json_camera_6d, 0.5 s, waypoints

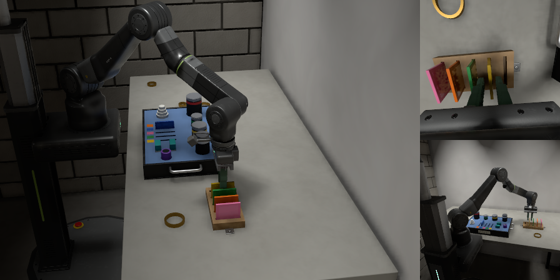R 37 124 1471, 1 87 49, -12 -48 87, 20. Base. Camera 903, -1 -87 -49
{"arm": {"position": [0.037, 0.124, 1.471], "rotation": [-0.992, 0.068, -0.105, -0.125, -0.483, 0.867], "gripper": 0.020}, "base": [0.000, 0.000, 0.000]}

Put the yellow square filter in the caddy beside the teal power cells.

{"arm": {"position": [0.037, 0.137, 1.479], "rotation": [-0.992, 0.069, -0.104, -0.124, -0.483, 0.867], "gripper": 0.020}, "base": [0.000, 0.000, 0.000]}
